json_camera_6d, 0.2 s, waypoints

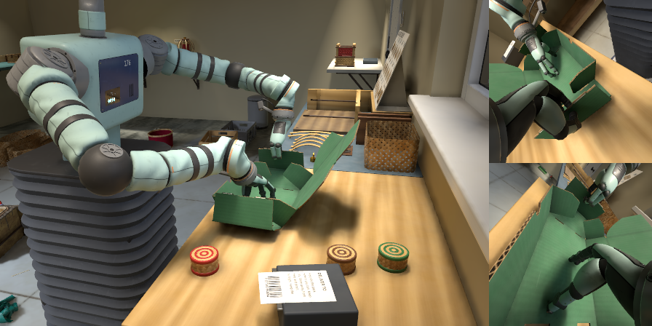R 31 115 1019, 4 93 37, 69 -29 66, 79, tips 11 -9 104, 17 81 107, 2 85 104. L 100 -15 1183, 10 80 59, 23 -59 77, 0, tips 15 -29 90, 16 -41 91, 5 -38 58. Base. Camera 1279, -2 -94 -35
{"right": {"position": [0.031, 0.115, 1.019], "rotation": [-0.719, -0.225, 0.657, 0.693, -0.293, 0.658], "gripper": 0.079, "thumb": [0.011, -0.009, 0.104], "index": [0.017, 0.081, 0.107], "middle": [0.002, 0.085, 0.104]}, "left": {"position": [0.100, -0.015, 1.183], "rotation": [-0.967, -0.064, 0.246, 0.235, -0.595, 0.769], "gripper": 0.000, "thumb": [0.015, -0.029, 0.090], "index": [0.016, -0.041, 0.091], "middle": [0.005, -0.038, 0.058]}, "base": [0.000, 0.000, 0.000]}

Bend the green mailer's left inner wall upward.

{"right": {"position": [0.030, 0.125, 1.023], "rotation": [-0.722, -0.230, 0.653, 0.692, -0.286, 0.663], "gripper": 0.065, "thumb": [0.012, 0.000, 0.106], "index": [0.017, 0.082, 0.107], "middle": [0.003, 0.084, 0.105]}, "left": {"position": [0.096, -0.018, 1.167], "rotation": [-0.969, -0.062, 0.238, 0.211, -0.707, 0.675], "gripper": 0.000, "thumb": [0.017, -0.044, 0.082], "index": [0.019, -0.030, 0.082], "middle": [0.005, -0.037, 0.057]}, "base": [0.000, 0.000, 0.000]}
